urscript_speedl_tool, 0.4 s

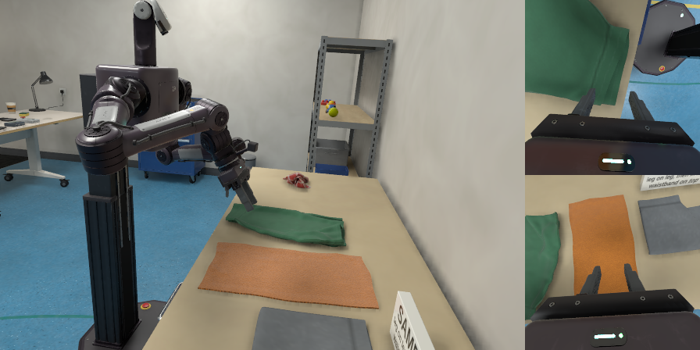R -10 382 959, 51 85 -8, -16 0 -99, 42. L -80 536 1434, 1 100 -4, -100 1 7, 61. Base. Camera 1417, 2 29 96, 100 -6 0

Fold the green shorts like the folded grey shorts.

speedl(in_tool([0.000, 0.000, 0.000, 0.00, 0.00, 0.00]), a=5) # right
rq_move(157) # right
speedl(in_tool([0.004, 0.015, 0.012, -0.03, -0.08, 0.15]), a=5) # left
rq_move(113) # left
set_base([0.000, 0.000, 0.000])
